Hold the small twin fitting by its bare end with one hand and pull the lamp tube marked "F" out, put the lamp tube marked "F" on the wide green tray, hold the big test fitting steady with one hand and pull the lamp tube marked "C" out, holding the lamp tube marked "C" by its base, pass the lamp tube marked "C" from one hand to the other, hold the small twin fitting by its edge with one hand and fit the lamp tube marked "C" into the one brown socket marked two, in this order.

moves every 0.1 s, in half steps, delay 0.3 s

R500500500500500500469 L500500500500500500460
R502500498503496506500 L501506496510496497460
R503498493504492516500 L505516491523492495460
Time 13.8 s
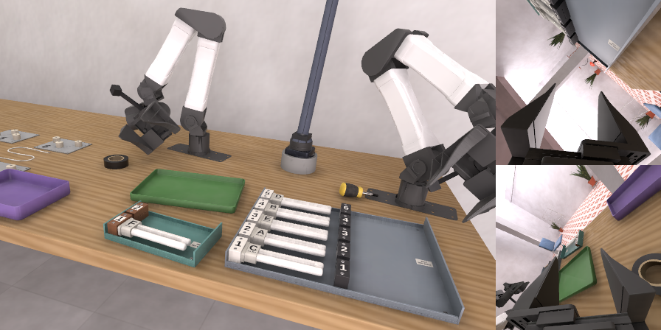C521 R430557453503515401424564508075 L586559378430525434566559453075

R504494485507482535500 L499526480546488481469
R503484477510468557500 L491532465566488466500
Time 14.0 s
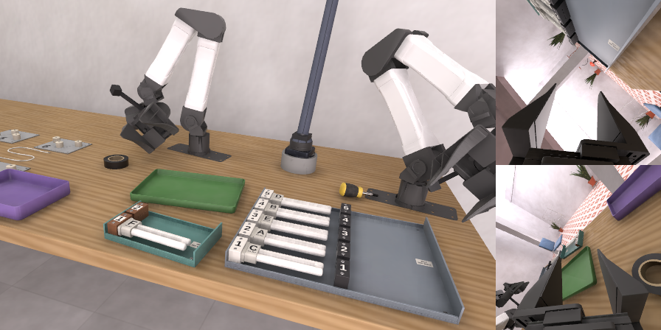C521 R431557452503515401424564508053 L586559378430525434566559453062

R501478467512456581500 L468528448576488449500
R503474463510446596500 L446522433575486431500
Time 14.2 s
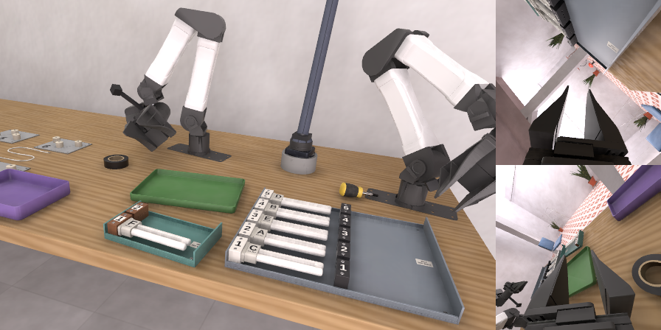C521 R431557452504516401422563507044 L585560378430528435566560455023

R512478458505438604500 L419520427561484421500
R518482457501434607500 L394516424541482419500
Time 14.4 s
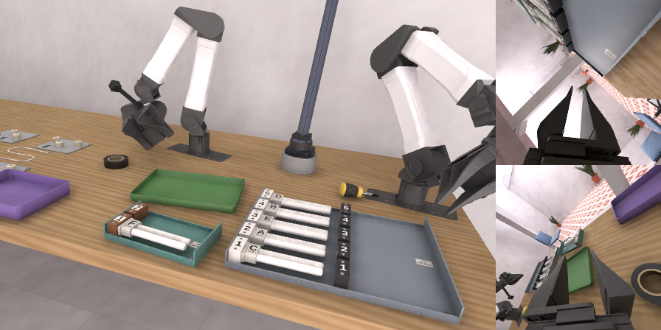C521 R431556450509518402415553502044 L583561376430541441569562462020

R522490456495430606500 L378516424520478426500
R524494456491428606500 L368518426501478437500
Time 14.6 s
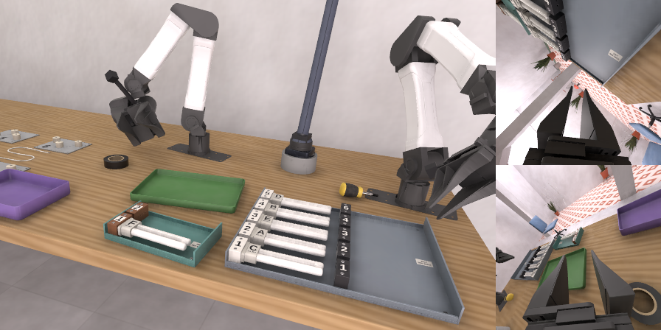C521 R430553447516522404406533492044 L576561372435559453576557467020

R524500458487426605500 L359518435491478449500
R525504460482426604500 L353516446482478458500
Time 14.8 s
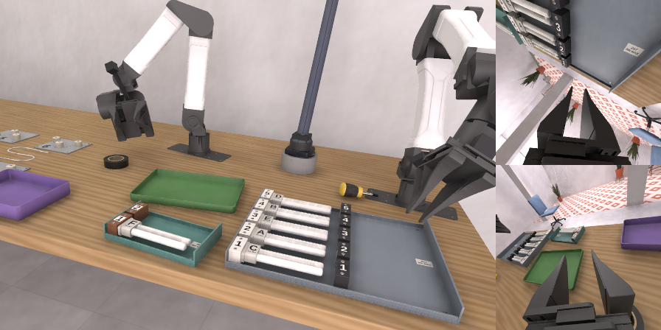C521 R430551444525527407403510477044 L565561366445574460584545469020

R525510462480424600500 L345512464477480467500
R523514462475422596500 L342510480472480474500
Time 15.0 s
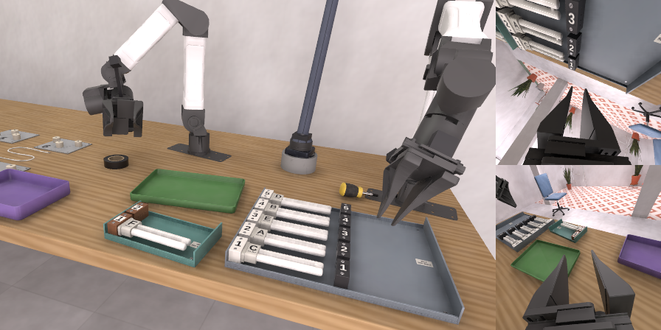C521 R431549440533532411409486461044 L552562362456581461589533469020

R521520463473420595500 L338508497469482480500
R519522465469418593500 L338508515467484484500
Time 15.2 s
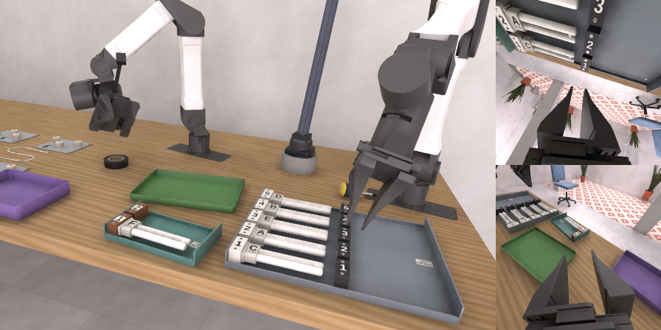C521 R432548436540536416423463448044 L540564360465584458592523469020

R517528465466416590500 L343510531466486491500
R513532466464414588500 L349514544467488495500
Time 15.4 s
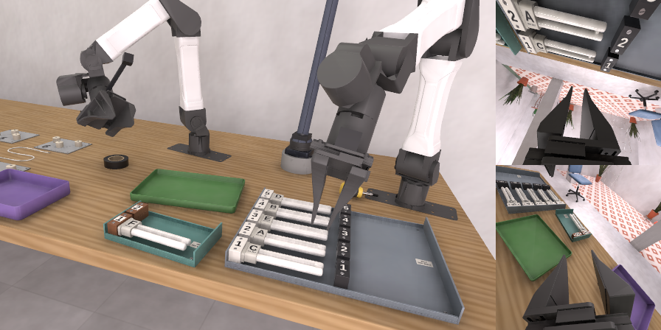C521 R434548432546541421444445439044 L527564360470583453593516468020

R511538464462412584500 L364520554469492498500
R508544460459412583500 L380528553474494500500
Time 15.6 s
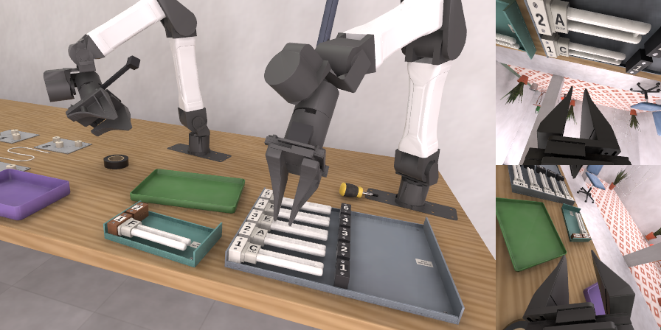C521 R435549429551546427469430435044 L514565362472580447594511467020

R506548457457410581500 L415540542480496501500
R505552453454408577500 L451554527488496498500
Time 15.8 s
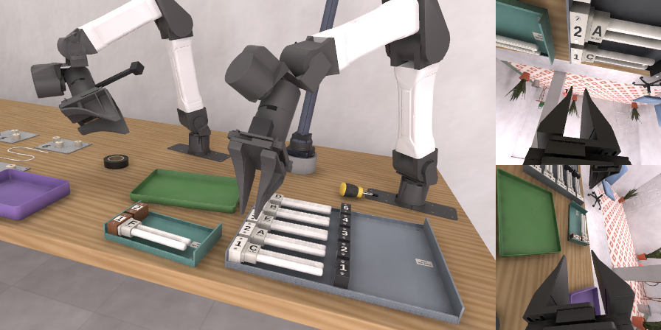C521 R436550425555550433497421439044 L502566367473577442594507466020

R507554447452408576500 L481556511492496497500
R506556443452406572500 L500546498495496495500
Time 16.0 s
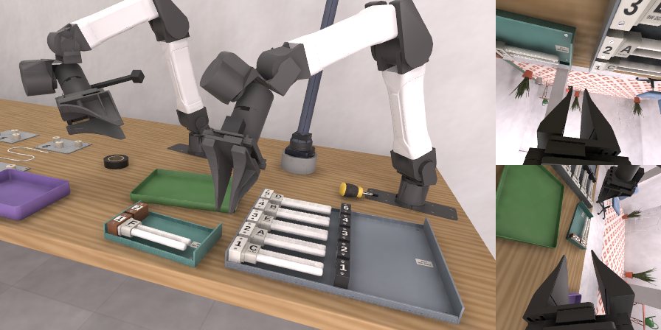C521 R437552421558554439524417449044 L493568373473574438593505465020

R509554436451404570500 L507538495
R508550430449402566500 L507532495
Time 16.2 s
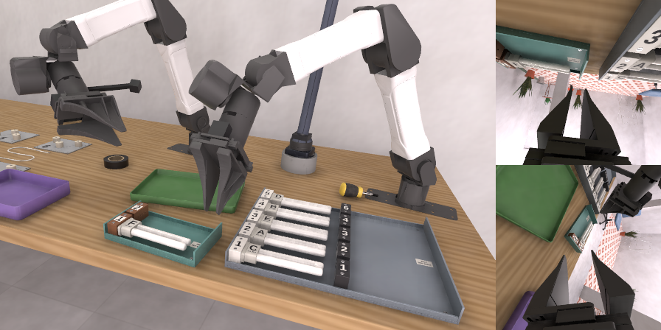C521 R438554417560558445547419465044 L489572376473573437593503464020

R510548426449402564500
R513544423448400562500
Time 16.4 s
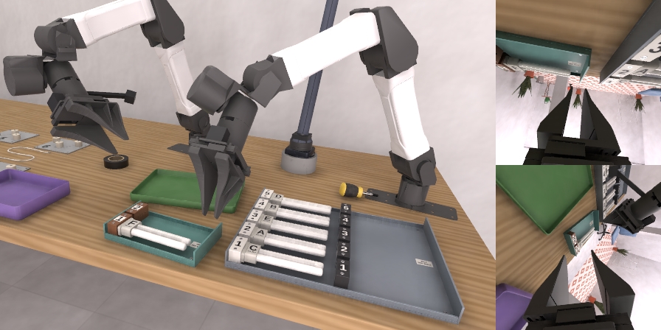C521 R439557412561562451565425487044 L489574376473572436593503464020

R519542423448400558500
R527538419447398556500
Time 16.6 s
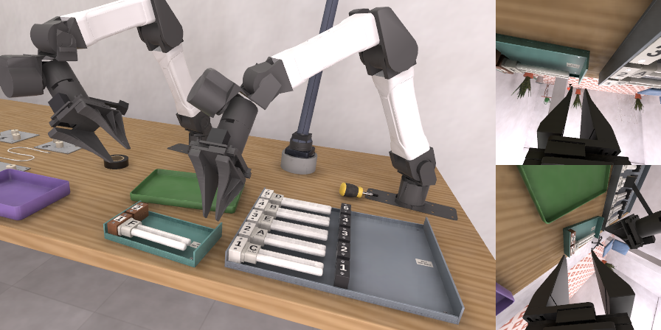C521 R441560406562566457576436511044 L489574376474572436593502464020

R535536416447398554500
R542534415447398552500 L506524497
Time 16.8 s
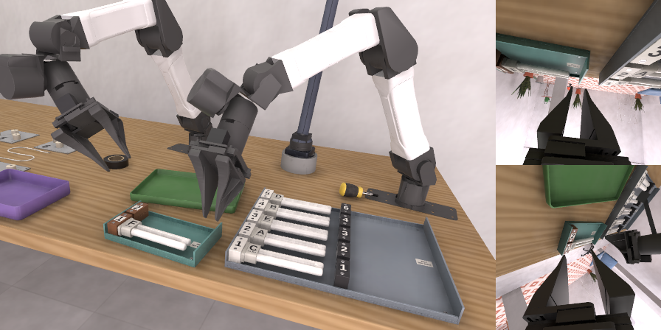C521 R442562400562569462579450536044 L489574376473572436593503464020

R544536415450408546500
R541538417455420539500
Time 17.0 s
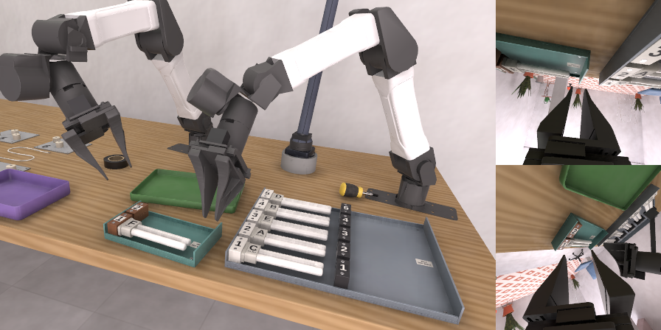C521 R445563394561572467573465559044 L489574376473572436593503464020

R531548437468442529500
R519562463482462519500
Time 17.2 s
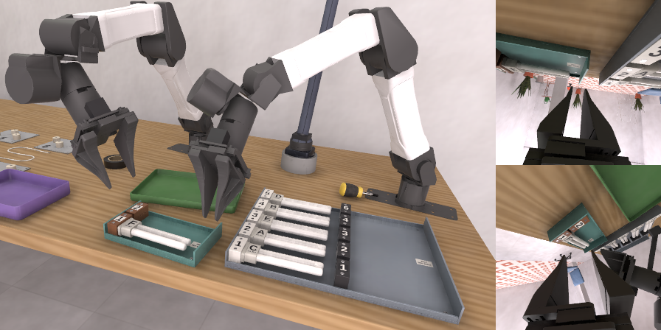C521 R449565387559575471560482578044 L489574376473572436593503464020

R508562485493480511500
R500556498501490504500
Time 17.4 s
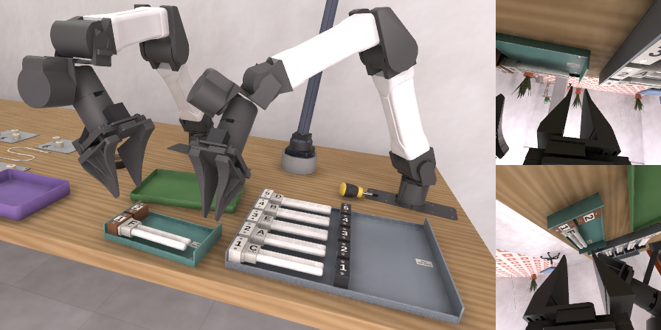C521 R454566382558577474545495589044 L489574376473572436593503464020

R497548505504496501500
hold
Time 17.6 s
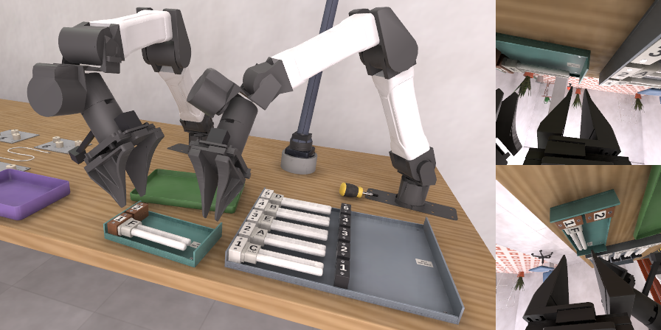C521 R456569379557578476537502593044 L489574376473572436593503464020

hold
hold
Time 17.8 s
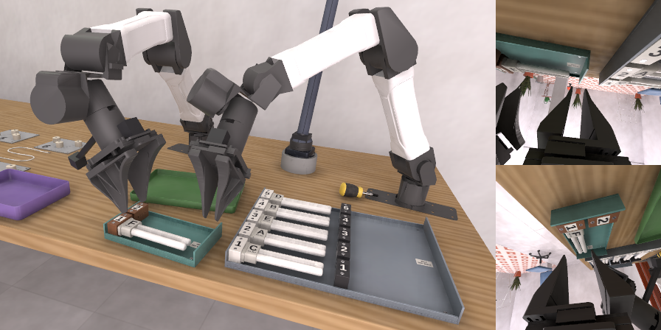C521 R456571379557579477535502593044 L489574376473572436593503464020

hold
R498518500500498500500 L501522496502498498500
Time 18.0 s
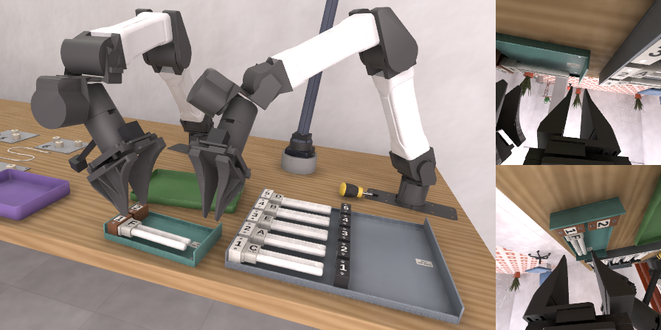C521 R456572379557579477535501594044 L489574376473572436593503464020

R500516498498498498500 L499522496504498501500
R499526496497496496500 L501532494506496501500
R499538494 L503546490508494503500
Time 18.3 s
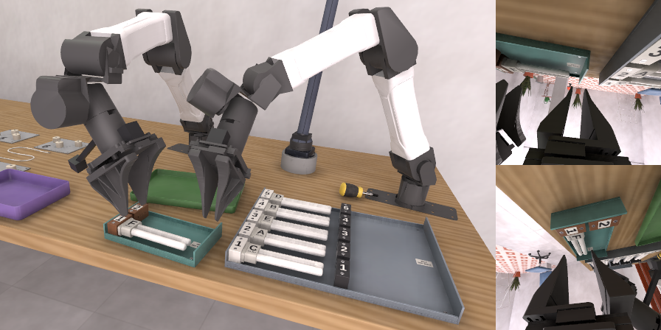C521 R456572379557579477535502594044 L489574376473572436593503464020

R499546492497496494500 L504558487
R497558494499496494500 L506568487508494499500
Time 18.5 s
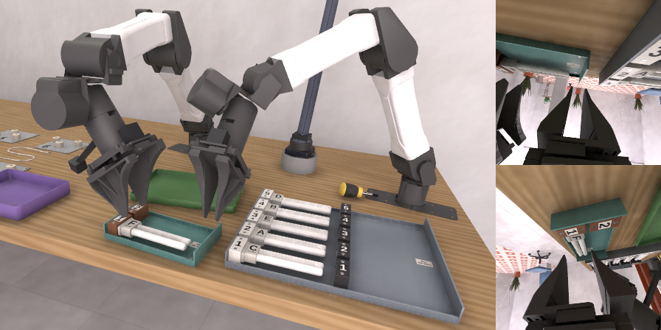C521 R456573379557579477535502594044 L489574376473572436593503464020

R498564498501496494500 L507570493
R498564500503496493500 L506562497506500497500
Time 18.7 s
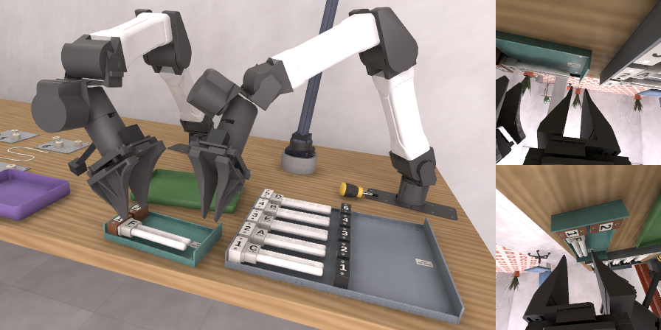C521 R456574379558578476534503594044 L489575375473572436594504465020

R500554502 L506552501504500497500
R502542502 L506542501504500497500
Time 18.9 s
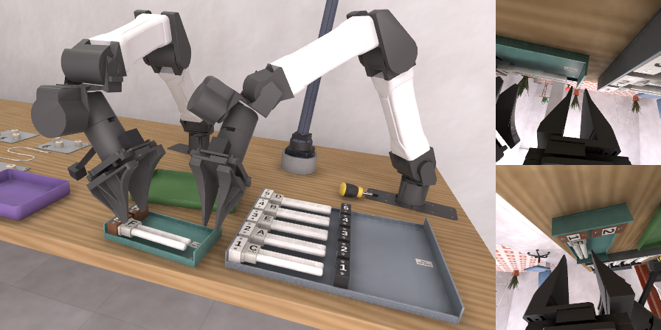C521 R456576379558578476534503594044 L490579374474573437594504467020

hold
R502524502501498496500
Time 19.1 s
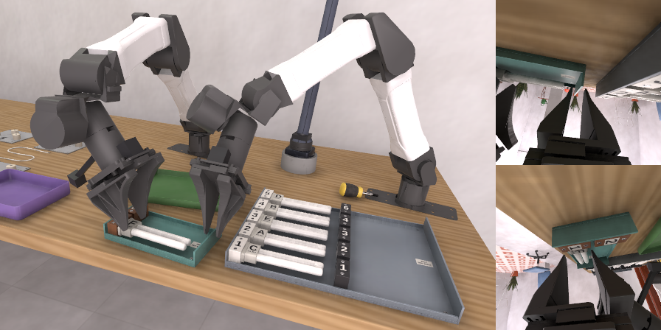C521 R456579379559578477534502594044 L490581374475574437594504467020

hold
hold
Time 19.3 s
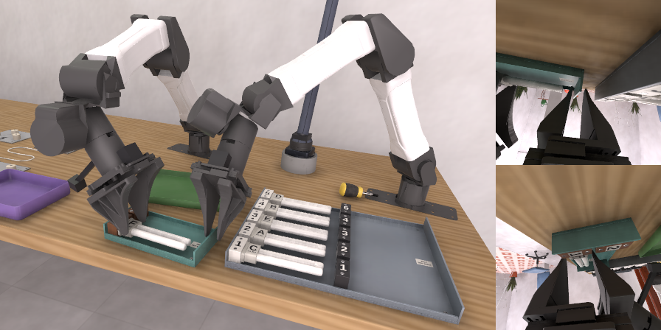C521 R456582379559577478533502594044 L490583374475574437594504467020

R500518500501498496481 L504528499504500497480
hold
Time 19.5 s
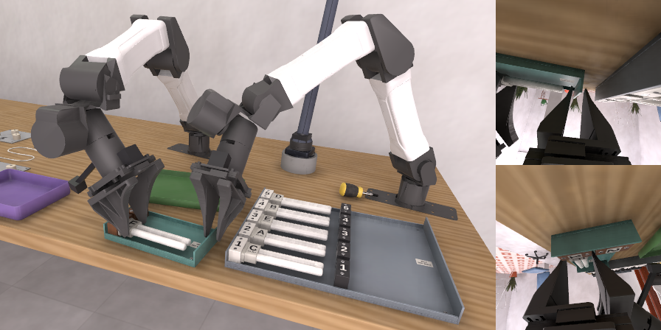C521 R456582379559577478533502594044 L490583374475574437594504467020

hold
L506528501503500495500
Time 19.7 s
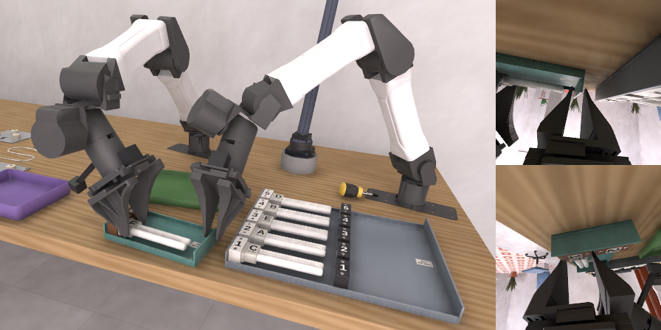C521 R456582379559577478533502594044 L490583374475574437594504467019

R502516500 L511532505505500493500
R509504495497498494492 L527554522514504484500
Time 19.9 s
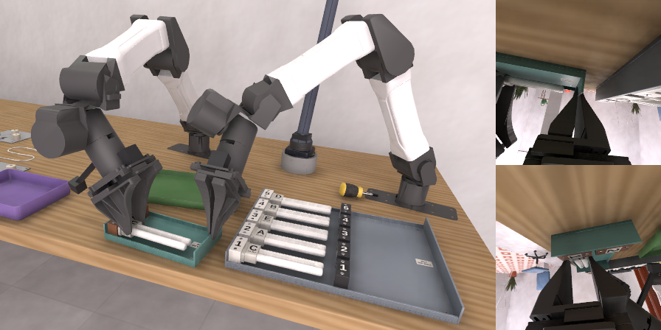C521 R457582379560577478532502595031 L490584376474574438594504465003

R525490490495496493500 L547582546525508474500
R552476482490492483500 L555610575536514467500
R581464474484486472500 L563636602549520461500
R613452470480482460500 L570660625559524457500
R645438465477476449500 L574680649568528456500
R664430462474472443500 L574690663574530455500
R678424462471470437500 L571696674579532456500
R679422464471470436500 L571696674579532456500
R669426466473472439500 L572692667577532457500
R596454480485484466500 L575676641567524458500
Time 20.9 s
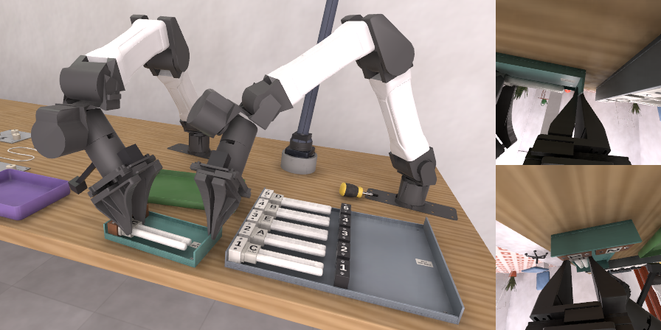C521 R458582379561576478531502595031 L490584376474575439594504465003

R555472486491492481500 L570652611555520460500
R521484493497498494500 L560620578542514466500
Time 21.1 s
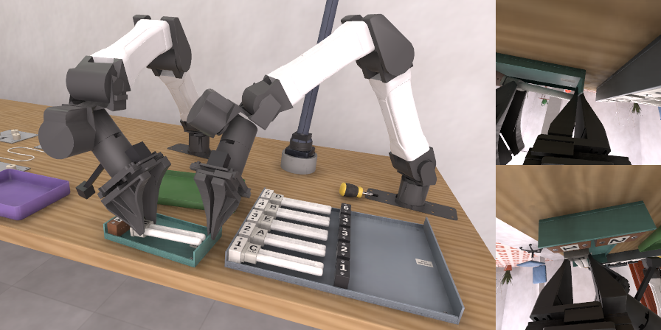C521 R464580377566572478528503596031 L490584376474575439594503465003

R492496499503504506500 L545584546527508476500
R470502504506508513500 L522538515512502488500
R457508508507510517500 L503500492500498500500
R457508508507510517500 L498492488498498502500
R464504505 L497492490498498502500
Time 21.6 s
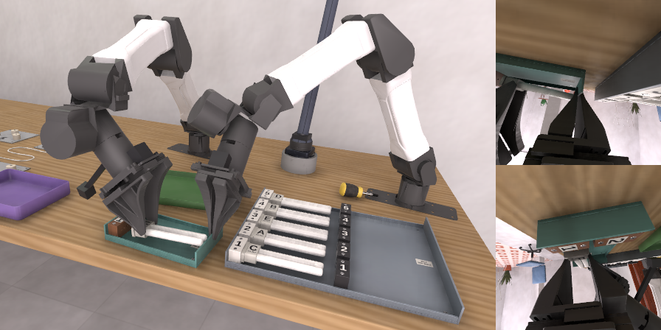C521 R463580377566572478529503596031 L490584375475574438594504466003

hold
R484498502503504506500
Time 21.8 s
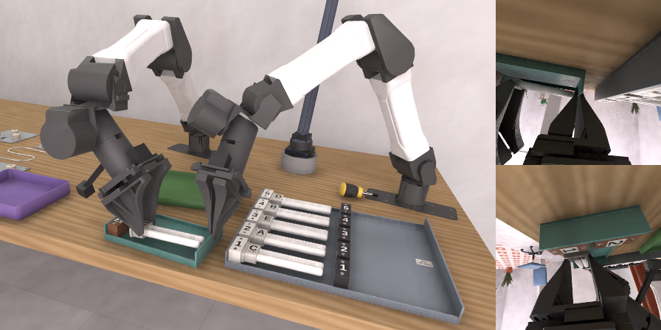C521 R461581378563575478530502595031 L490583375475574438594504467003

hold
hold
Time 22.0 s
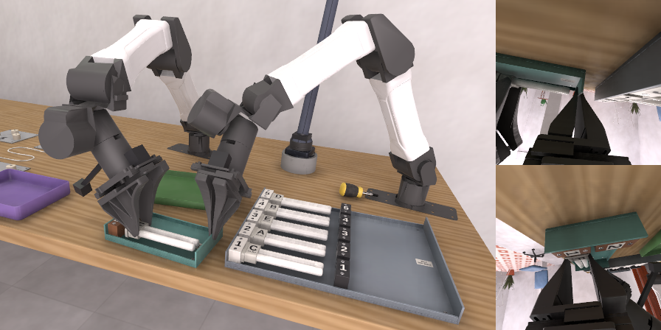C521 R459582378560577478532502595031 L490583374475574437594504467003

L495496497498500502510
hold
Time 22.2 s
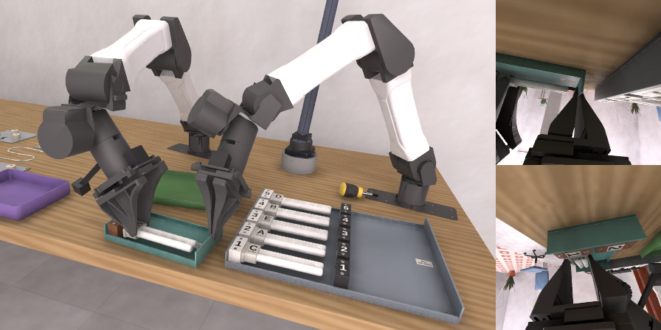C521 R458582378559577478532502595031 L490583374475574437594504467003

hold
hold
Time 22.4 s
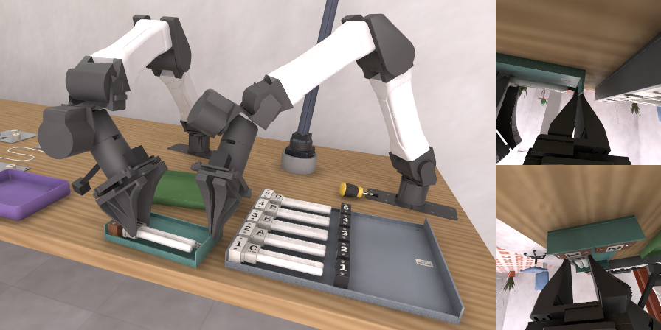C521 R458582378559578478532502595031 L490583374475574437594504467003

R494494501 L495492497
R498498502504502499500 L497478496
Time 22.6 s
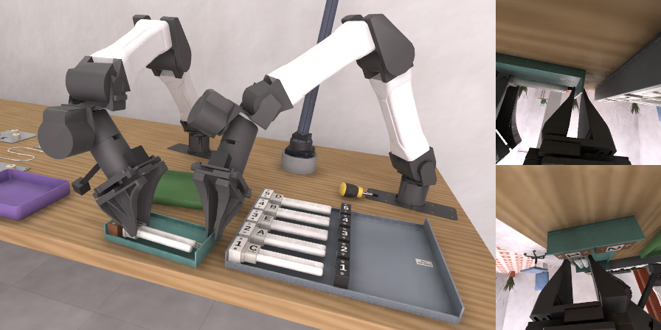C521 R458582378559578478532502595031 L490583374475574437594504467013

R505498505506500499500 L499460496
R505490509510500499500 L505442495500502500500
R506476511514500500500 L510422497502504498500
R503458508 L510404501504512497500
R499442506510500501500 L511396505507524495500
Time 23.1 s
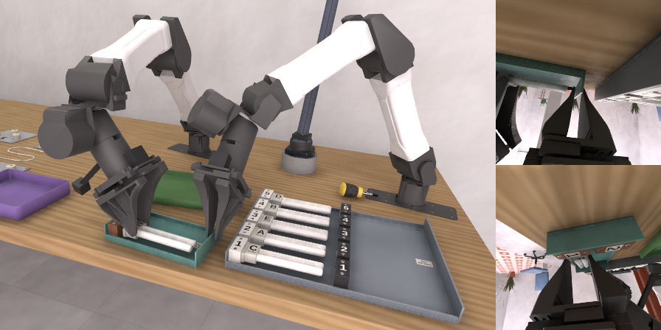C521 R458582378559578479532502595031 L490583374475574437594504467013

R492420511501496504500 L519410507512548488500
R483404523491490505500 L529434508519572479500
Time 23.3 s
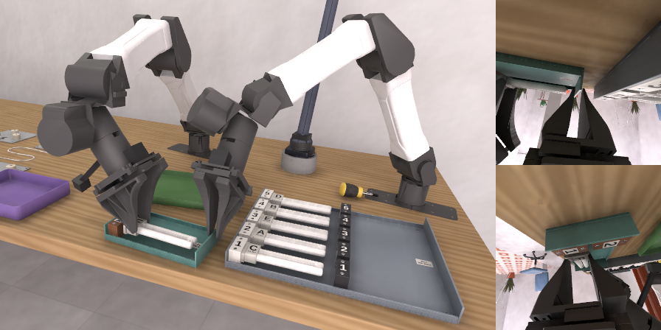C521 R459580379559578480531501595031 L491581374476574438594502467013

R477424552487482508500 L543464506522596471500
R474444589485476510500 L551484503526614470500
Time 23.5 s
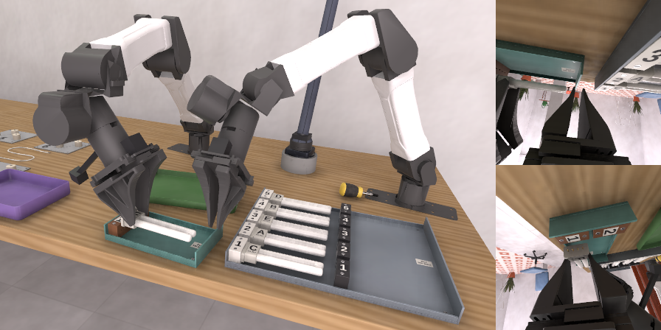C521 R458575378559578480531501595031 L491575374475575439593502464013

R474462627486474512500 L553490501525626476500
R480482654488472512500 L549484501523634489500
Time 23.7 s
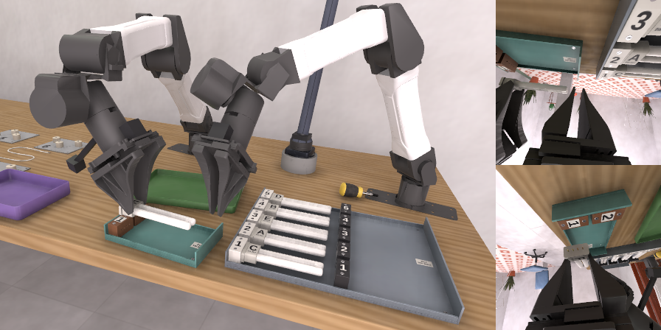C521 R458570377559578479531502595031 L492570374470577444589501455013

R490506659487472510500 L538472501517638506500
R499524652489472508500 L528462500511638521500
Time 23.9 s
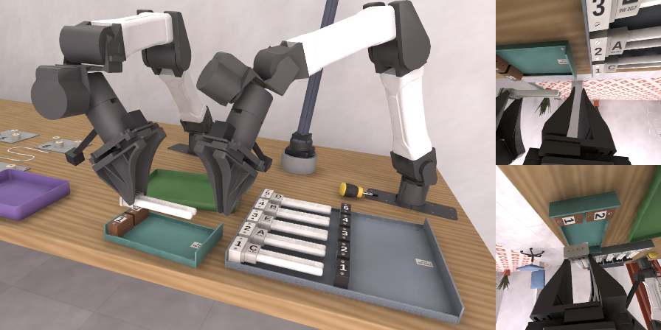C521 R457567382559578480527504596031 L496570373467583455578497437013

R505538631 L518450497505632536500
R505546602489482506500 L511446494499622547500
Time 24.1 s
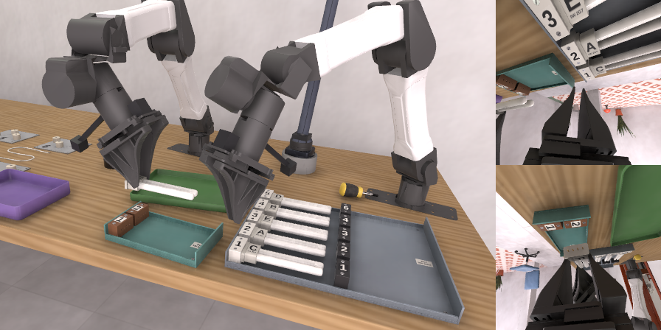C521 R456565394559579483522504597031 L501572371463588471559498419013

R501546566489488506500 L507456491495602549500
R499542533491492505500 L505470489491580548500
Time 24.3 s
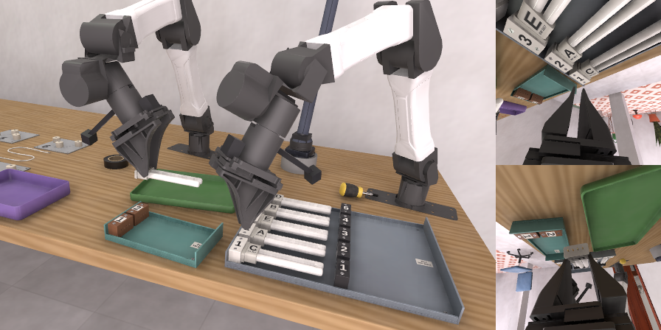C521 R456567408559579487517504598031 L504572370457589487534503406013

R495530511491498505500 L503488493
R494518501493500505500 L504508499493530523500
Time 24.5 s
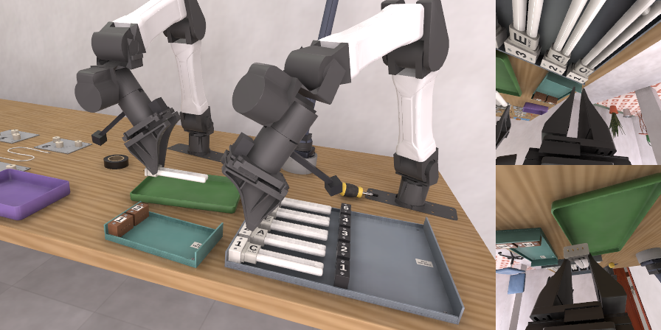C521 R457570419560579490513502599031 L506571368449586502508506400013

R494508499495502505500 L501514506496514513500
R493500497 L499510506497506507500
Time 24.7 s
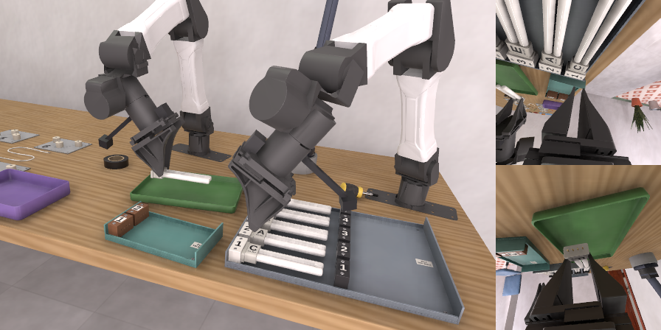C521 R458574424560579492511502599031 L507569366442580511488505401013

hold
hold
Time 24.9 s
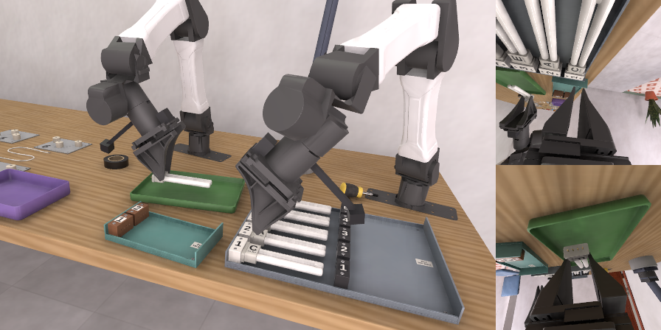C521 R458577424560579492511502599031 L509571366439577517478504402013

hold
L496490501
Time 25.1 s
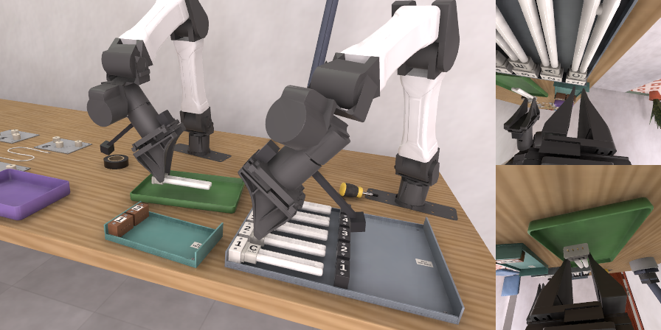C521 R458577424560580491511503599031 L509573367439577518477504403013

hold
R496496503
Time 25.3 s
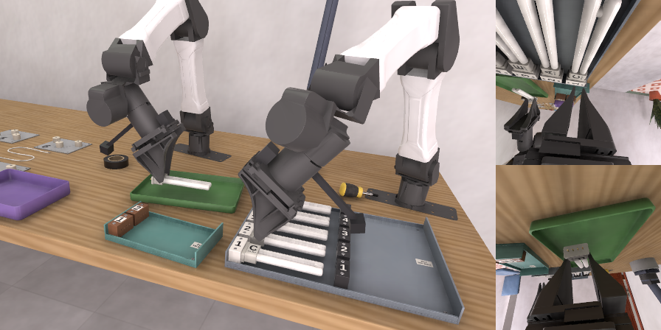C521 R458577424560580491511503599031 L509573367439577518477504403013

R498508500498500500500
R498520500500498498500
R500530500499498496500
R500538500
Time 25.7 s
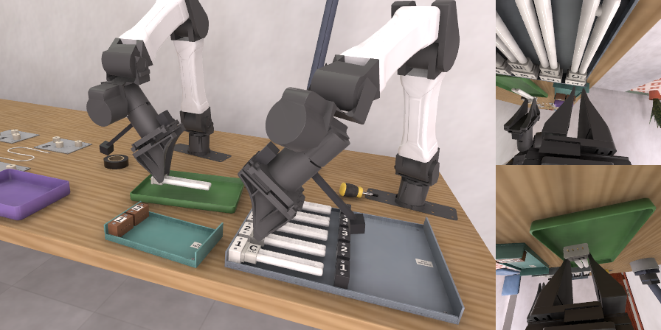C521 R458577424560580490511504599031 L509573367439577518477504403013

R500544502503498493500
R502544502503498493500
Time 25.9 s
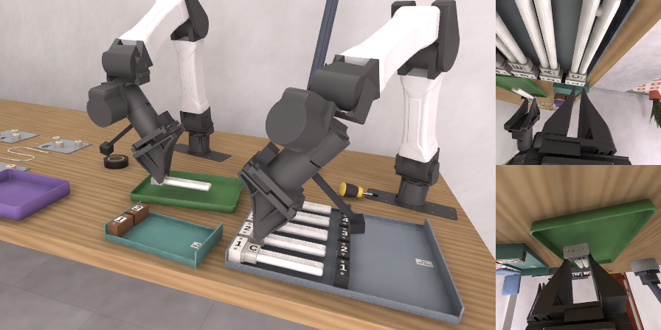C521 R458578424560580490511504599031 L509573367439577518477504403013

R502536502503498493500
R504528501
